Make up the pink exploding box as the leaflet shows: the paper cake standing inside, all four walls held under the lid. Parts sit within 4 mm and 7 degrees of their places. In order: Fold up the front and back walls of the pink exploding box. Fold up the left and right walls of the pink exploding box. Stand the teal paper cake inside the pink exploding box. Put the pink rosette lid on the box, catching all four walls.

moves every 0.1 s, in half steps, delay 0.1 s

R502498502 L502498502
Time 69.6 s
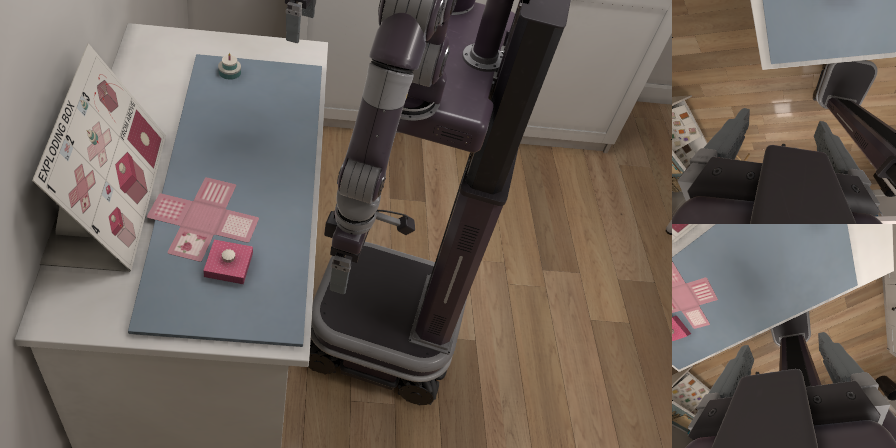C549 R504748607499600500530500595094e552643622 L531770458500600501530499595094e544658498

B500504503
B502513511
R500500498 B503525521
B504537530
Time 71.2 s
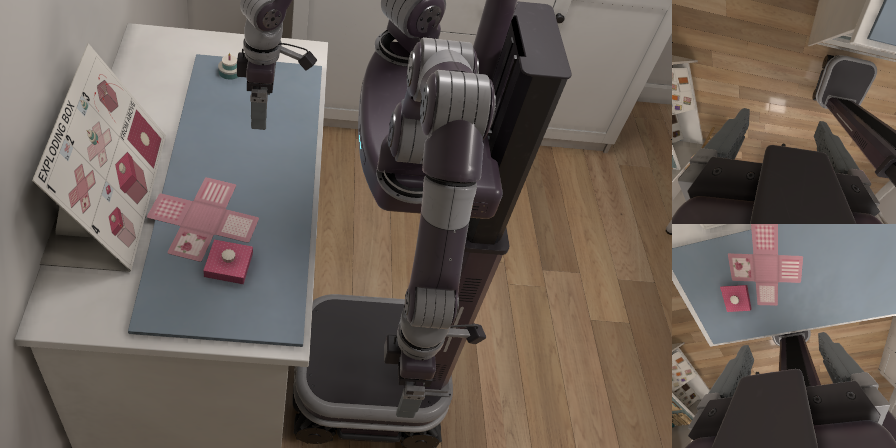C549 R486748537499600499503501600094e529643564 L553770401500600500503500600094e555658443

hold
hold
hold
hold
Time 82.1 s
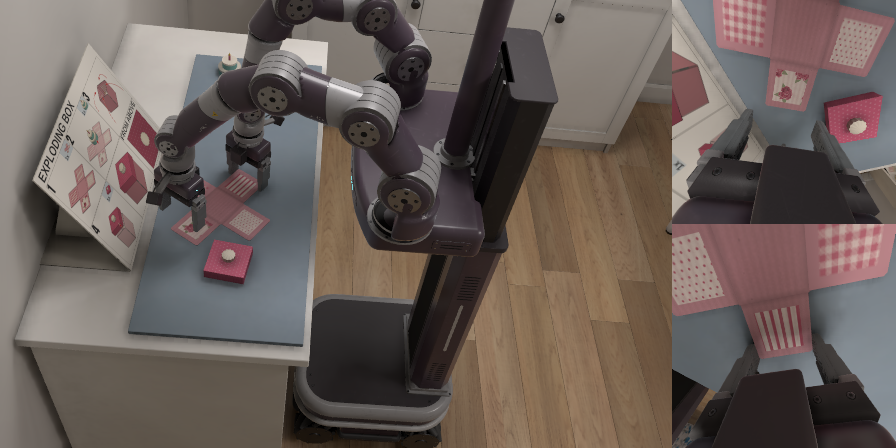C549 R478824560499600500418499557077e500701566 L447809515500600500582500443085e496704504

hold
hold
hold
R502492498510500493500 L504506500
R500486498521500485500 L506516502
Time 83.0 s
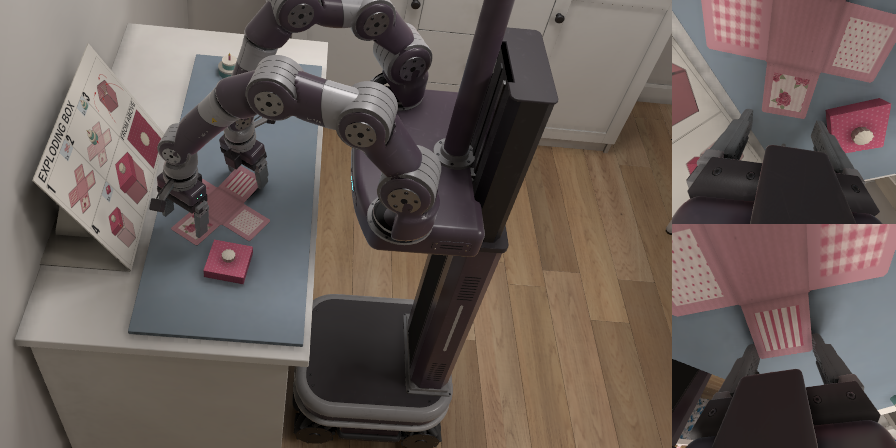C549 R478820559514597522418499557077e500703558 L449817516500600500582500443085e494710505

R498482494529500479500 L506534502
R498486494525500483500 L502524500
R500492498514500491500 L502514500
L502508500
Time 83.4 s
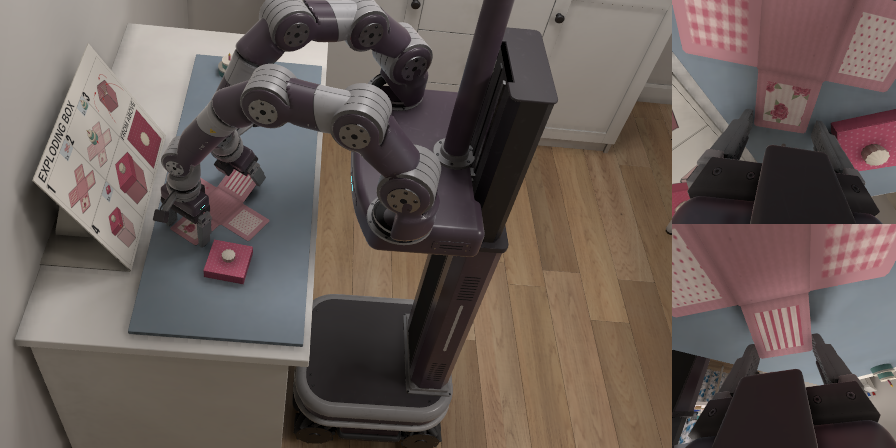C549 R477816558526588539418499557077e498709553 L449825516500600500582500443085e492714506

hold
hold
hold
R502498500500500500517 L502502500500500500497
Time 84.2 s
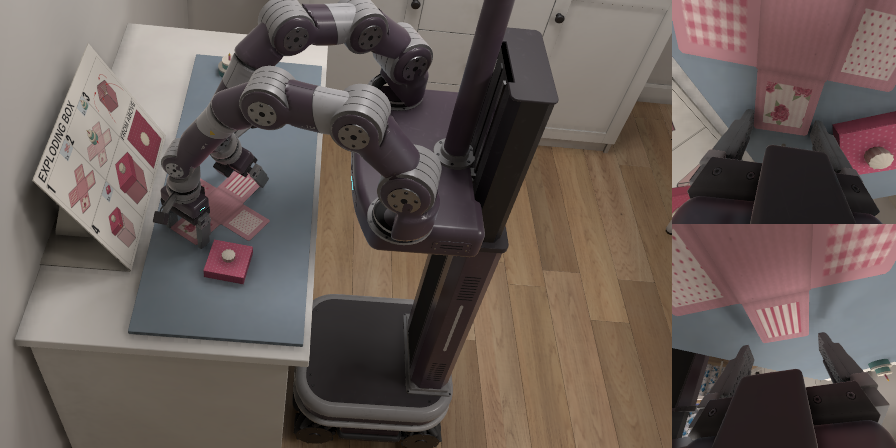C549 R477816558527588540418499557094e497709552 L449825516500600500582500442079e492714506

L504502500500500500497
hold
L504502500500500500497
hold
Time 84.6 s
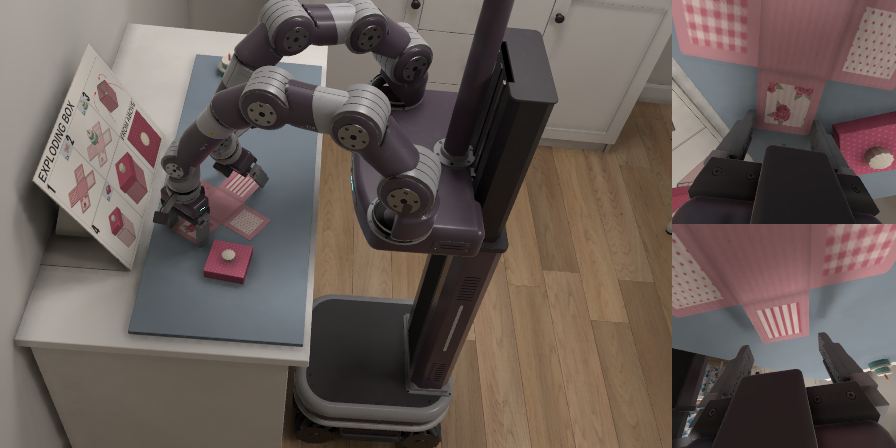C549 R477816558527588540418499557094e497709552 L449825516500600500582500442077e492714506

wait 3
R504504506488500507500 L504492500490500507500
R507510510477500517500 L504482502477500517500
R511512513473500521500 L504474504471500521500
R511514513471500521500 L506474506469500522500
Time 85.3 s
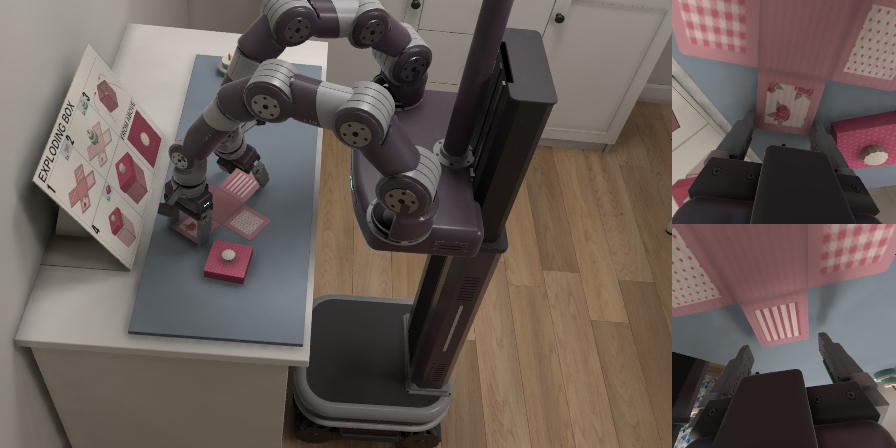C549 R478818560518594528418499557094e499704557 L449822516491599487582500442077e496711510

R509516510471500519500 L506476506467500522500
R508516508471500519500 L504478506467500522500
R506518506471500519500 L504480506471500521500
R506516504475500517500 L504482506475500517500
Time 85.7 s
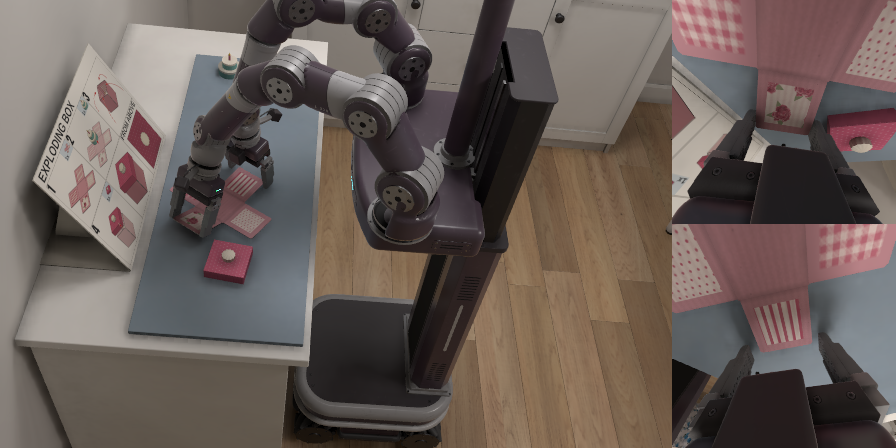C549 R480822562504600507418500557094e501700565 L450818518476590465582500442077e502711518

R504508504485500511500 L504490504485500511500
L502496500494500504517
hold
L502500498500500500500
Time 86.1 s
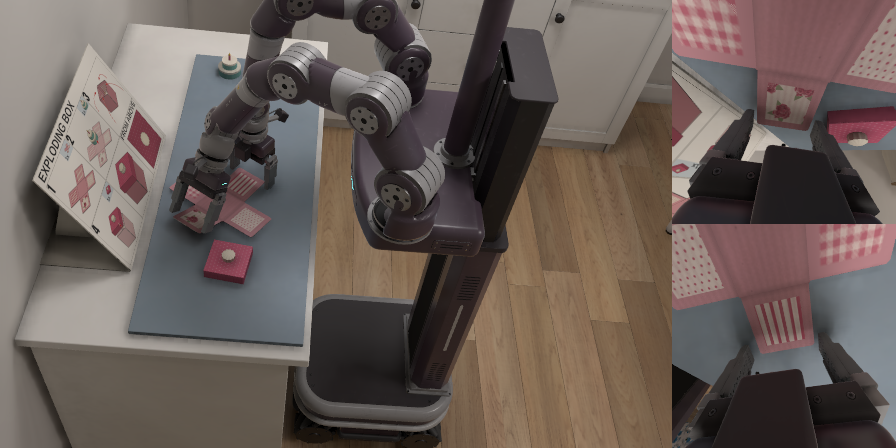C549 R480824563499600500418499557094e500700568 L450816518472587459582499443094e504712521

hold
L502500498502500500500
L498504494512500493500
L497508490523500483500
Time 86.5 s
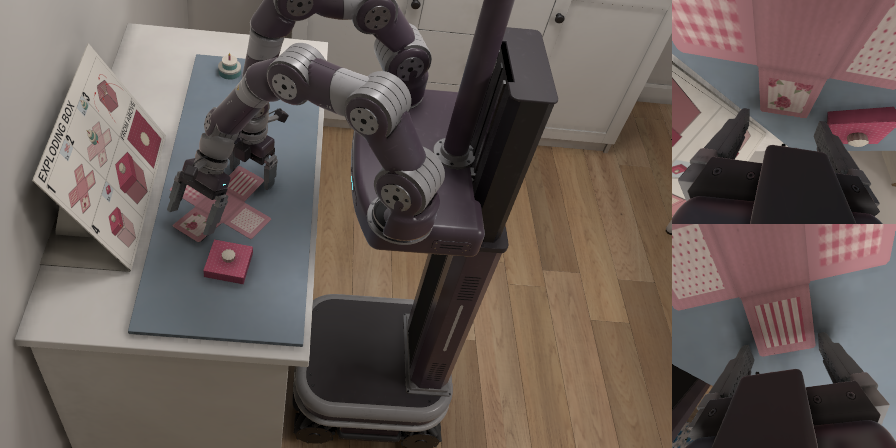C549 R480824563499600500418499557094e500700568 L450817518474589462582500443094e503711519

L495512488529500479500
L493514486529500479500
L493516488529500479500
L495518490529500479500
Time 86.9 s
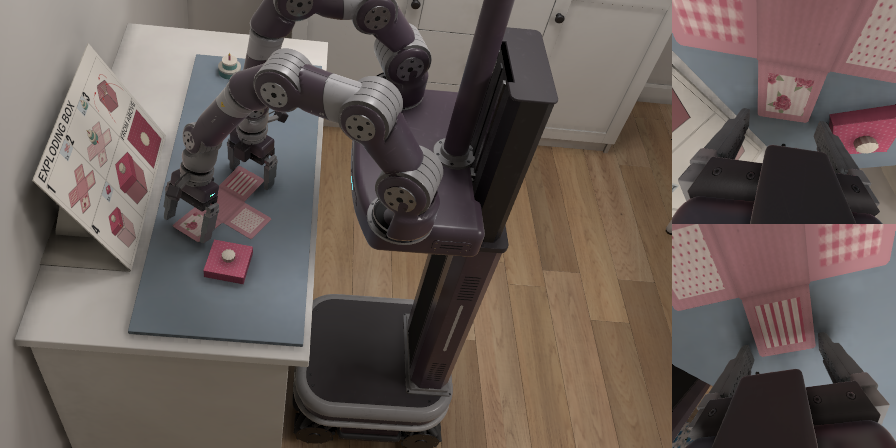C549 R480824562499600500418499557094e500700568 L448820515488598482582499443094e496710511

L496518492529500481500
L496516492527500483500
L498510496516500491500
hold
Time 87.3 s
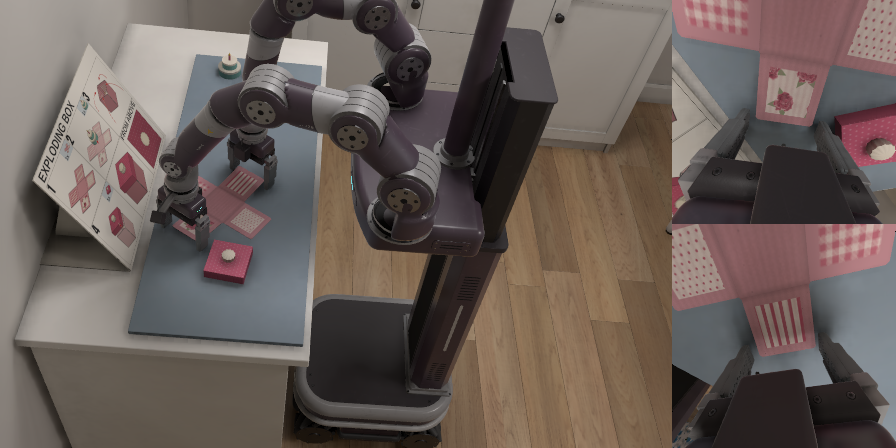C549 R480824562499600500418499557094e500700568 L447824514500600500582500443094e491713504

hold
L504498500500500500500
L502498500
hold
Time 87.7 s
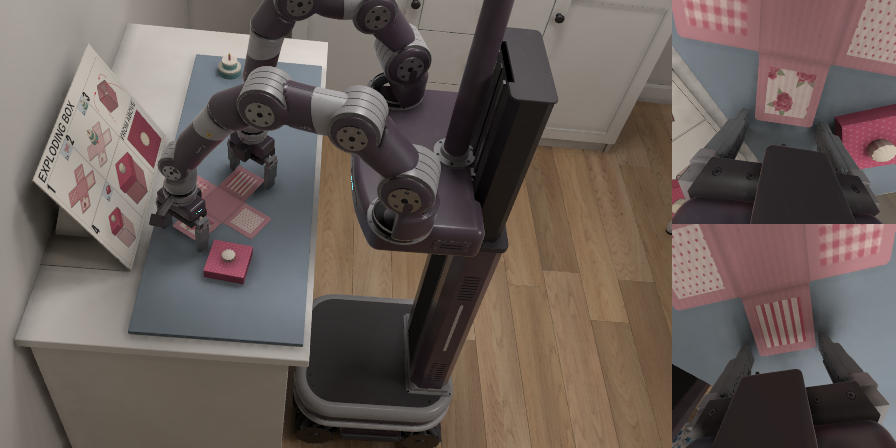C549 R480824562499600500418499557094e500700568 L448824514500600500582500443094e491713504

hold
hold
R502498502 L504500504500498500500
R502496506500498502500 L506500508502494498500
R500496508 L506500506
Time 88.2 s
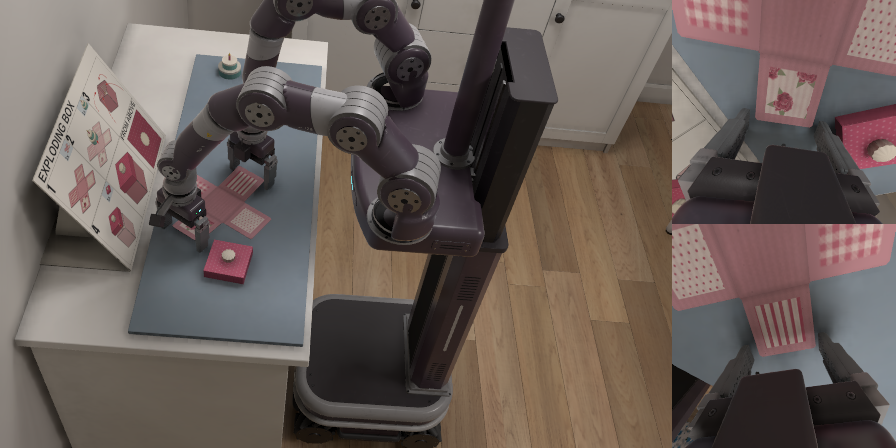C549 R480824563499600500418499557094e501700568 L448824514500600500583500444094e491714505

R500496506500498500500
hold
hold
hold
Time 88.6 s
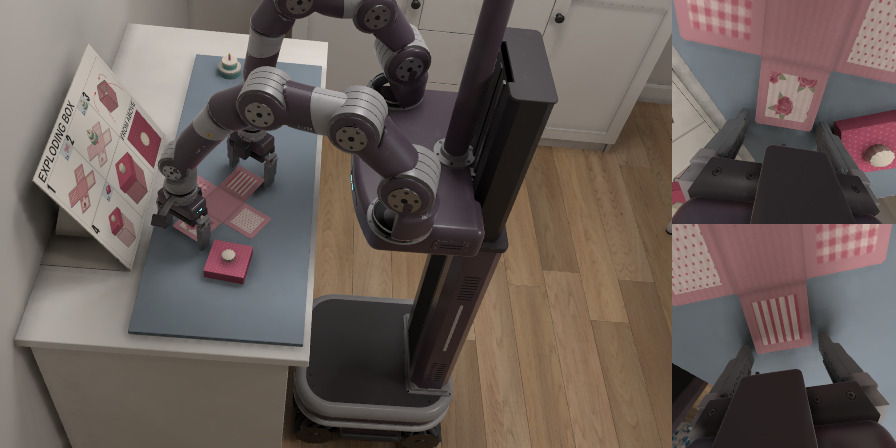C549 R479823564499600500417499556094e501699569 L448825515501600501583500445094e491714505

R502500500500500502481 L502498500500500502481
hold
R502498500
hold
R502496498502500498500 L502496500496500500500
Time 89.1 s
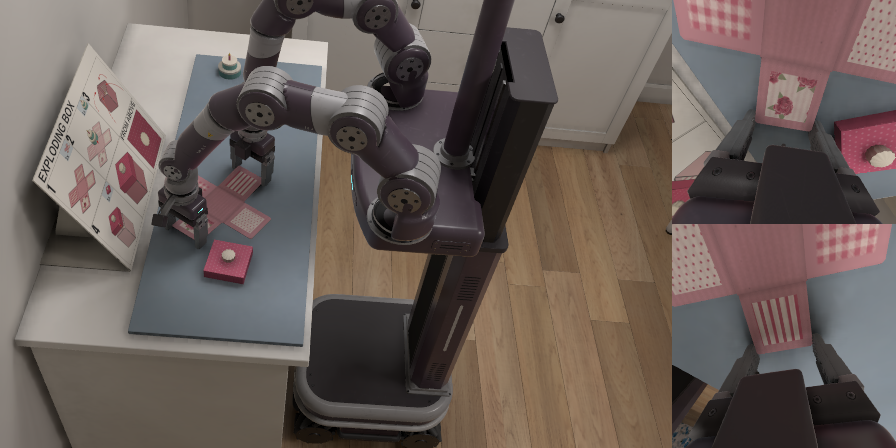C549 R479823564498600500417498556077e501699569 L448825515500600501583500445077e491714505

R502494498506500494500 L502492500492500504500
R500490500510500493500 L502488502488500507500
R500486498515500489500e493498480 L504484504485500511500e507496510
R498484496517498489500 L506482504485500511500e521490519
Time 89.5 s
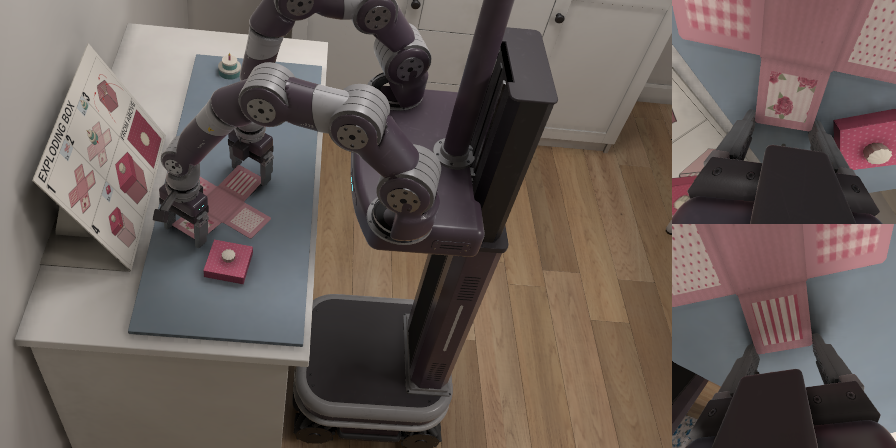C549 R479822564504600506417499556077e500699566 L448823515497600493583499445077e493712508

R496484494514498493500 L506482506488500509500
R497482490508500496500 L509482510492500506500
R493478488500500500500 L511476513
R489476483492498506500 L513476517506500496500
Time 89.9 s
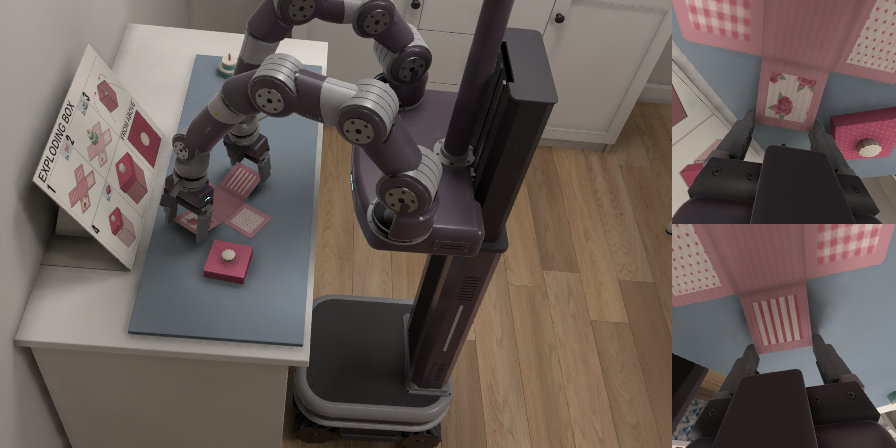C549 R479818563510598516417499556077e501698563 L449819516490598485583500445077e497709511

R485474479488498509500 L515474521512500491500
R483474473481500513500 L519474523517500487500
R482476469477500515500 L521476527521498485500
R480480469479500513500 L522478531525498481500
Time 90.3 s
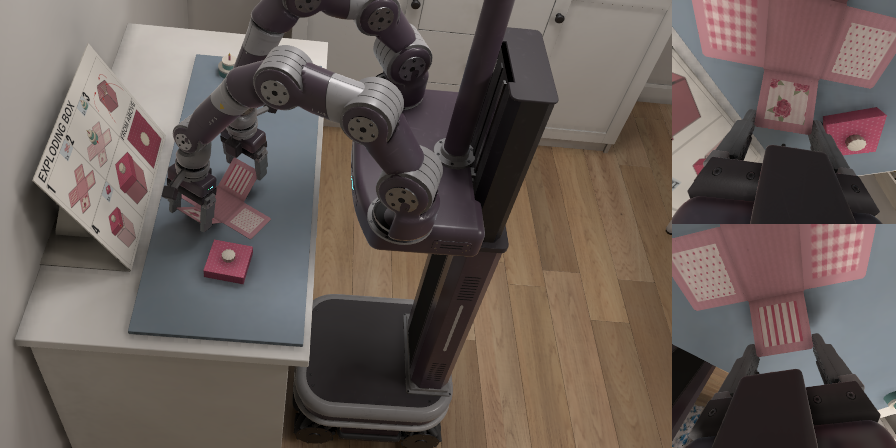C549 R476813558503600506417499556077e505693565 L452814520496600494583500444077e498704509

R480482469486500509500 L524482531527500479500
R480488469490500507500 L522486531527500481500
R480492469492500506500 L522490531527500483500
R481498471494500506500 L521496529523500487500
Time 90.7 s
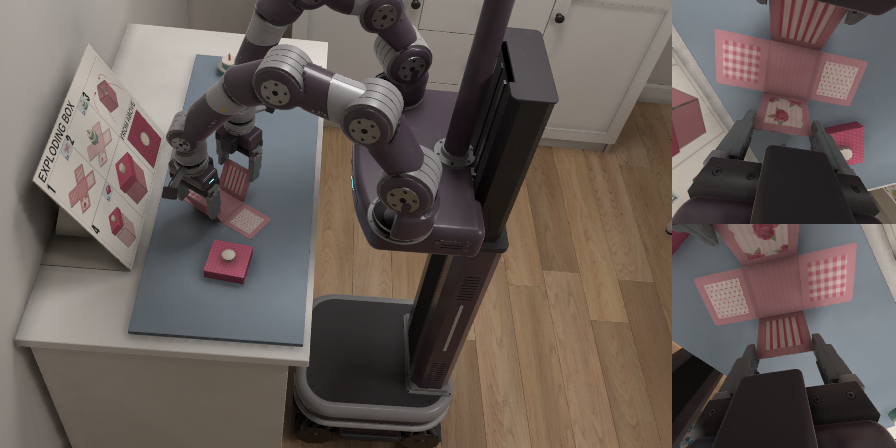C549 R472809552497600497417499556077e506692565 L456810527509599512583500445077e497704506

R483502475 L519500525517500489500
R489504481 L515502521510500493500
R493506486498500502500 L511504515
R496506492 L508504508502498498500
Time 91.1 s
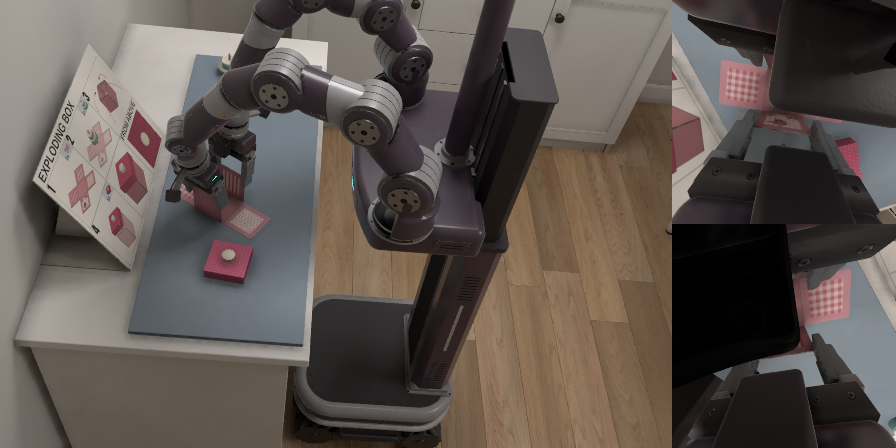C549 R468809547495600495417499555077e505693563 L459809532515596523583500444077e497704506

L504504504502498498500
R504504504 L500502496500500500500
R509504512 L495502488496500502500
R515506521502502498500 L487504479492500506500
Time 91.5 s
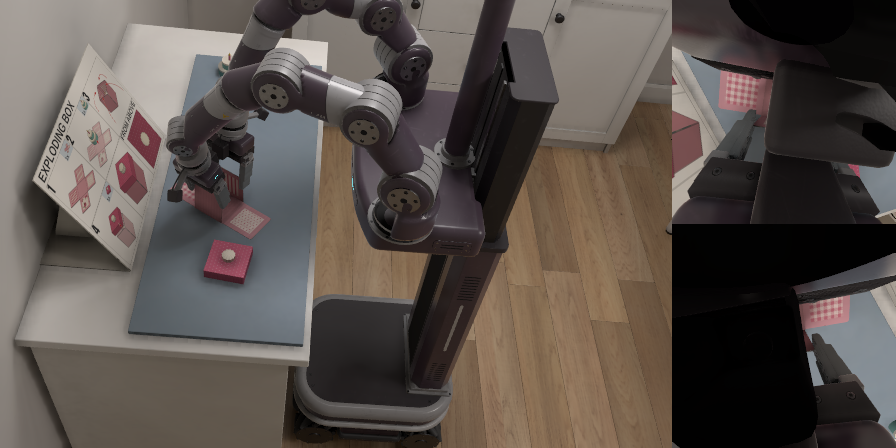C549 R468809547495600494417499555077e505692563 L459810532515596523583500444077e497705506

R521508529 L483506473488500507500
R522512531504500498500 L480510469485500511500
R524516533506498496500 L480516467483500511500
R523518529 L481518471483500511500
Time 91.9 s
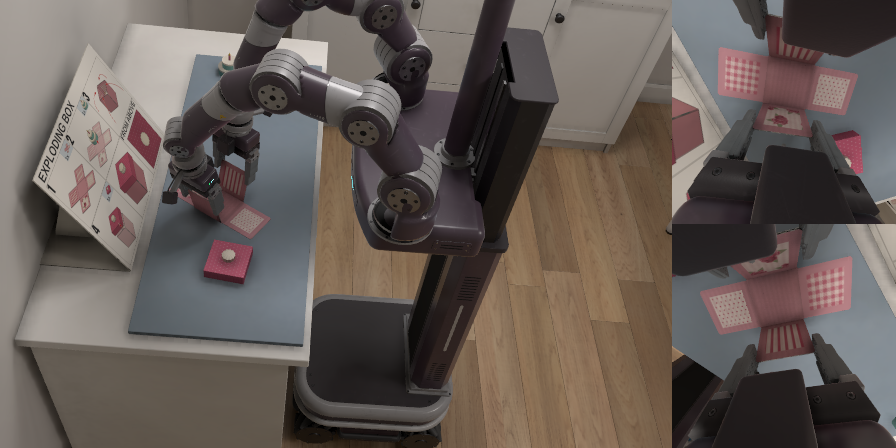C549 R472811553496600496417499556077e505692566 L456811527510598515583500444077e496705505

R519518523504500498500 L485518477486500509500
R515514517504500498500 L491514484490498507500
R511510511 L495510490494498506500
R508506506502498498517 L498506494496500504517
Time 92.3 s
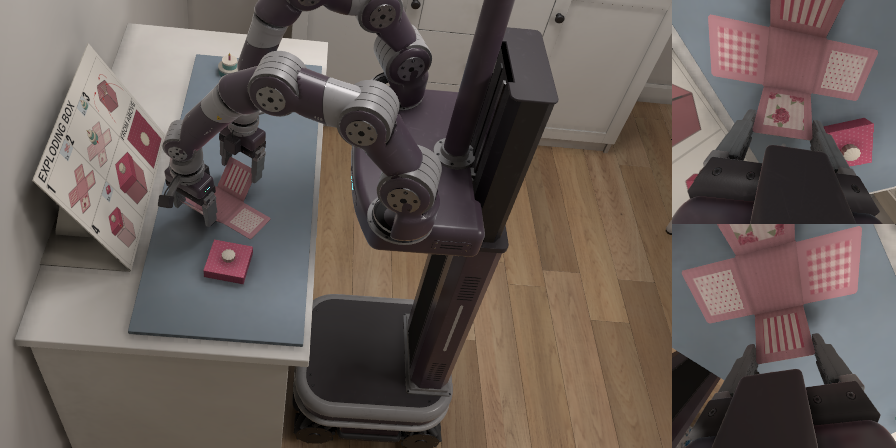C549 R475814557497600498417499556077e504694567 L453814522504600507583500445077e496706506

L500502498496500502500
hold
hold
L502498500500500500500
